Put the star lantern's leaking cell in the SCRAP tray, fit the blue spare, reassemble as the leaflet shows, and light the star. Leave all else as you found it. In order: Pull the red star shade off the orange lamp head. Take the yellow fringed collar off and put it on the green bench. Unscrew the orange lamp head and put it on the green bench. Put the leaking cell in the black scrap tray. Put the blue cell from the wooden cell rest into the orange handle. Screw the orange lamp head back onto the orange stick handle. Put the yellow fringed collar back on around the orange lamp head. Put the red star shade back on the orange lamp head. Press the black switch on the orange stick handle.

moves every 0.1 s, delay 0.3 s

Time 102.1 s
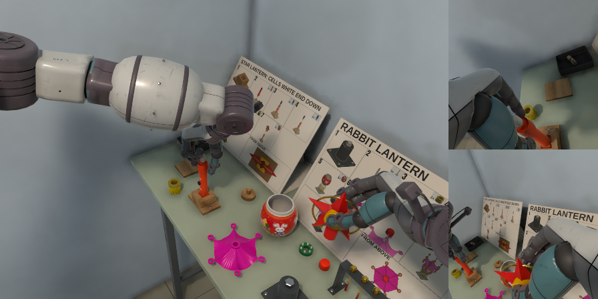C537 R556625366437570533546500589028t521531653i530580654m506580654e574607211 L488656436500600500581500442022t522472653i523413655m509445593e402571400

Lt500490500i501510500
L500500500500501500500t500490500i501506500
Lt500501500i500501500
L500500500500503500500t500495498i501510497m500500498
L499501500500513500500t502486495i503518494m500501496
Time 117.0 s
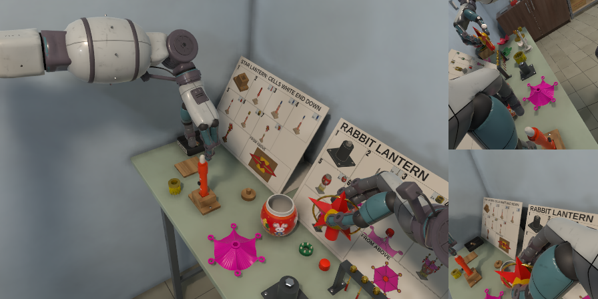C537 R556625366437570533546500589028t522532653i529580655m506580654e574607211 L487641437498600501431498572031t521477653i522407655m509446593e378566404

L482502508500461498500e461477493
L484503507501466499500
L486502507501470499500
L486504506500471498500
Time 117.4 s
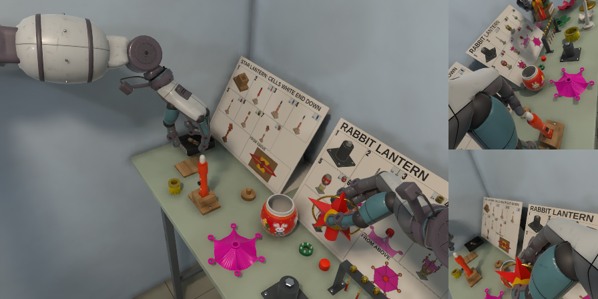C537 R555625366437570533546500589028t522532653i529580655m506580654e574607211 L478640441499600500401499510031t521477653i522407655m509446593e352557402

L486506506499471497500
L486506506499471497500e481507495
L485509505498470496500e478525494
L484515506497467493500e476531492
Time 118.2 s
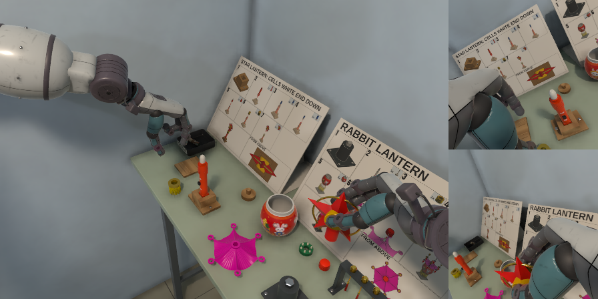C537 R556625366437570533546500589028t522532653i529580655m506580654e574606211 L467646446510599496430504429031t521477653i522407655m509446593e335560397

L488533501493473477500
L489532499494475478500
L490533498494475478500e486547479
L491532498494476480500e490544480
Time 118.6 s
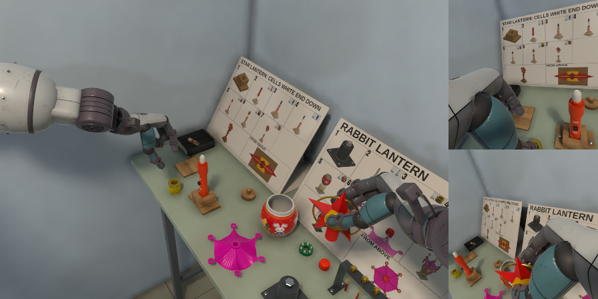C537 R556625366437570533546500589028t522532653i529580655m506580654e574607211 L463657446536593495464508407031t521477653i522407655m509446593e327574392

L493526499496481484500e494537483
L495518499498487489500
L498509500499493494500
hold
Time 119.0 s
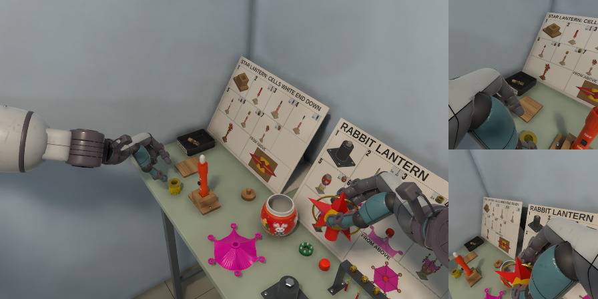C537 R556625366437570533546500589028t522532653i529580655m506580654e574607211 L460670446565576504504502400031t521477653i522407655m509446593e321595382

Rt501523493i500484495m501492497
hold
L501502500
L505507501
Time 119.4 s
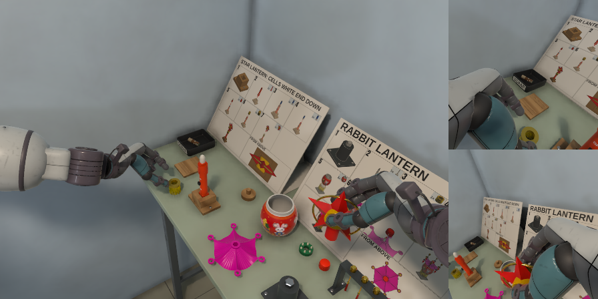C537 R556625366437570533546500589028t522532653i529580655m506580654e574607211 L459673446570571509513500401031t521477653i522407655m509446593e321599381

L508513502
L510519503
L511520502
L509518501
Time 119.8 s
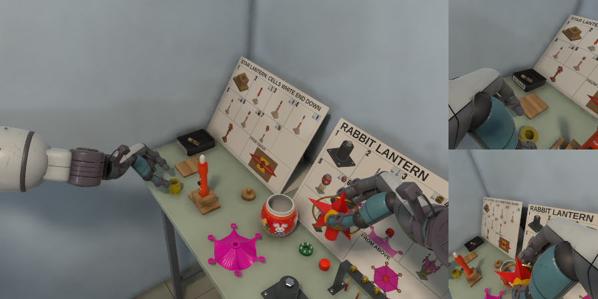C537 R556625366437570533546500589028t521532653i530580655m506580654e574607211 L460674447570571509513500401031t521477653i522407655m509446593e321600381

L505512501e508507500
L502507500e504502501
hold
hold
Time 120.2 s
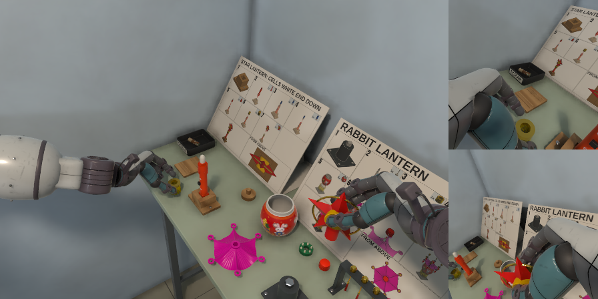C537 R556625366437571533546500589028t521532653i530580655m506580654e574607211 L464682448570571509512500401031t521477653i522407655m509446593e327606381

hold
hold
L500500500500499500500i500501500
Lt500496500i500505500
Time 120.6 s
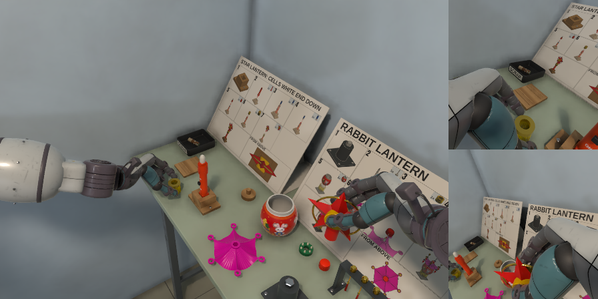C537 R556625366437570533546500589028t521532653i530580655m506580654e574607211 L465684447570571509513500401031t521477653i522407655m509446593e328606381

Lt500493500i501508500
Lt500490500i501510500
Rt503524494m500493498 L500500500500499500500t500490500i501510500
Lt500492500i501505500
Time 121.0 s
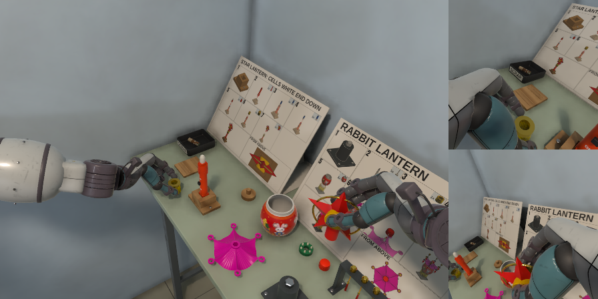C537 R556625366437570533546500589028t521532653i530580655m506580654e574607211 L465683448570571510513500401025t521474653i522411655m509446593e328606381

L500500500500499500500t500500499i500503499m500500499
L500499500t501497499i501507498m500500497
L500492500500501500500t501494498i501510497m500501496
R500500500 L500482500500502500500t501492498i501508498m500500496
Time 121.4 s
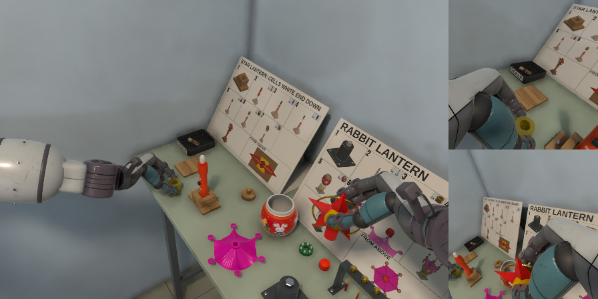C537 R556625366437570533546500589028t521532653i530580655m506580654e574607211 L464683448570571510515500401018t521469653i523415655m509446593e328606381

L500470500t500490498i501509498m500500496
L500461500m500500496e491478506
L500453500m500500496e490473507
L500447500t501490498m500500496e490471507
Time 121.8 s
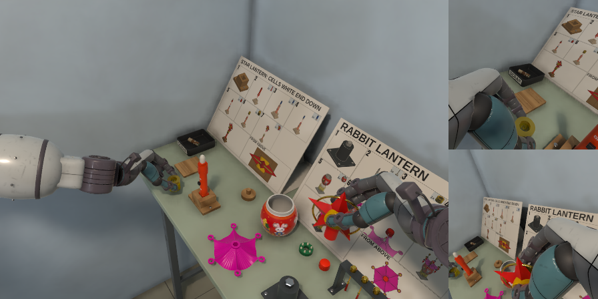C537 R556625366437570533546500589028t521532653i530580655m506580654e574607211 L465679448570571509513500401018t522470653i523418654m509446588e327605381

L500445500e490472506
L502445499m500500496e493474506
L511448495e500479507
L521453490e509485510
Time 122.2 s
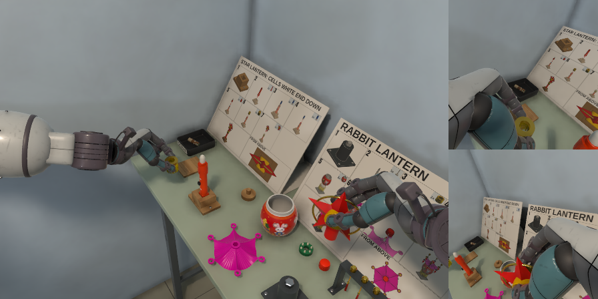C537 R556625366437570533546500589028t521532653i530580655m506580654e574607211 L464656447570571510513501401018t521470653i523417654m509446583e322592384

L534465483m500499498e522495513
L542479479e531504514
L543491479e535509513
L536502482e532512509
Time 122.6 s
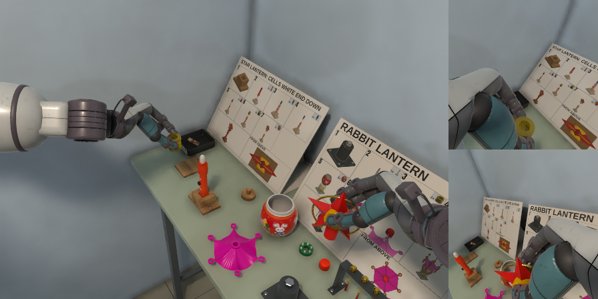C537 R555625366437570533546500589028t521532653i530580655m506580654e574607211 L470638445570571510513500401018t521470653i523417655m509445580e323586386

L522514488e521513504
L509520495e510512499
L500523499e503511497
L499520500e501510497
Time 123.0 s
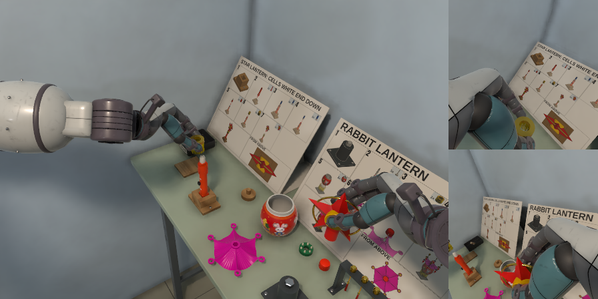C537 R556625366437570533546500589028t521532653i530580655m506580654e574607211 L487637436570571509513500401018t521470653i523417655m509445578e337590392

L499512500e500506498
L500505500e500502499
hold
hold
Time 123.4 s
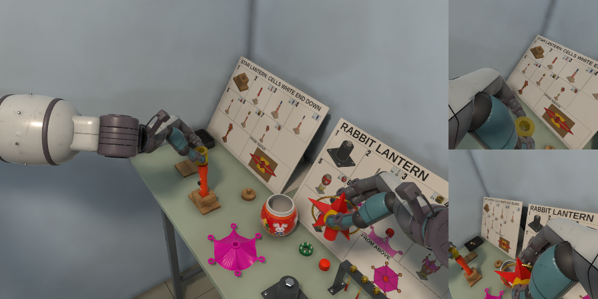C537 R555625366437571533546500589028t521532653i530580655m506580654e574607211 L487644436570571509513500401018t521470653i523417655m509445578e338593391

Lt502491498
hold
L500500501
L501501502
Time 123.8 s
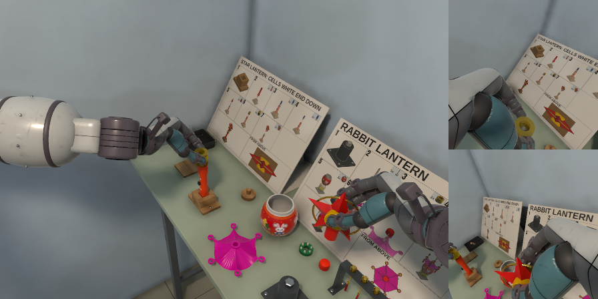C537 R556625366437570533546500589028t521532653i530580655m506580654e574607211 L487645436570571509513500401018t521470653i523417655m509445578e338594391

L502503502
L502504502
L501505502
L500505501
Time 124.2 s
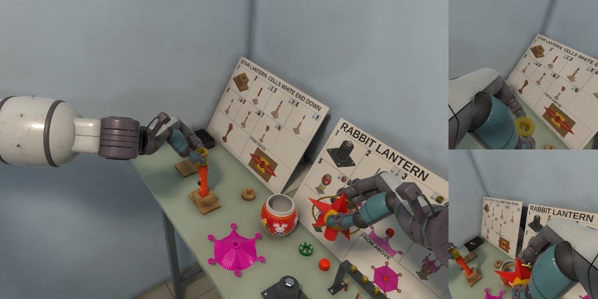C537 R556625366437570533546500589028t521532653i530580655m506580654e574607211 L487645436570571509513500401018t522470653i523417655m509445578e338594391

L500505500
L500505499
L500505499
L500506500
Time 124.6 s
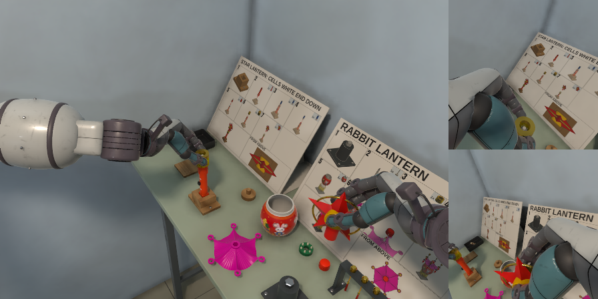C537 R556625366437570533546500589028t521532653i530580655m506580654e574607211 L487647437570571509513500401018t522470653i523417655m509445578e339595390

L501506500
L500506500
L500506500
L500505500
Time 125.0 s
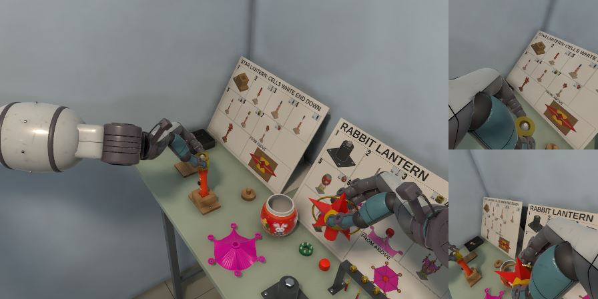C537 R556625366437570533546500589028t521532653i530580655m506580654e574607211 L487650437570571509513500401018t522470653i523417655m509445578e339597390

L500506500
L500506500
L500506500e501500501
L500505500
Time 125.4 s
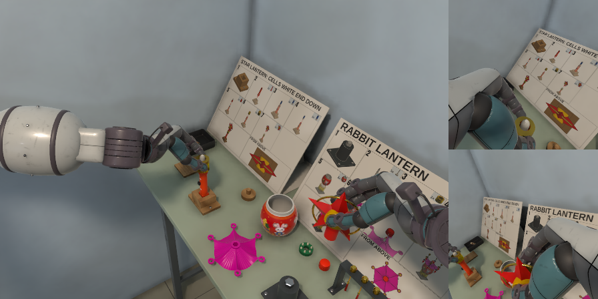C537 R556625366437570533546500589028t521532653i530580655m506580654e574607211 L487652437570571509513500401018t522470653i523417655m509445578e339598390

L500504500
hold
hold
hold
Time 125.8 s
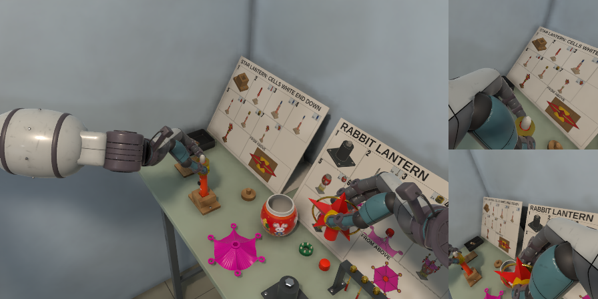C537 R556625366437570533546500589028t521532653i530580655m506580654e574607211 L487654437570571509513500401018t522470653i523417654m509445578e340598390

R492500508500502500500 Lt500495499i501504499
R483500517500504500500 L500501500500499500500t499500500i500501500
R473500526500505500500t504524493 Lt500501500i500499500
R468500532500507500500 L500501501500499500500t500501500
R465500535500508500500 Lt500501500i500499500
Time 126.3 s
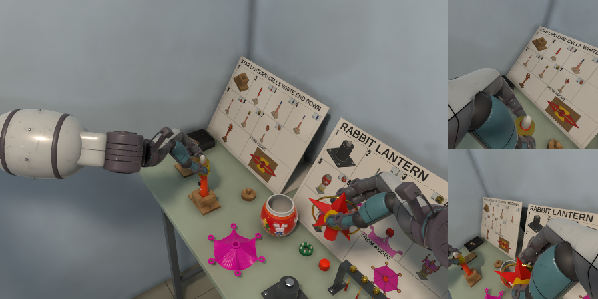C537 R555625367437570533547500588028t521532653i530580655m506580654e574607212 L487654436570571509513500401019t522470653i523417655m509445578e340598390

R465499535500508499500 L500500500500499500500t500501500
R465499535500508499500 L500499500t500505500i499496500
R464500535500508500500 L499500499t500504500
R464500535500508500500 L493503499i499495500m500501504
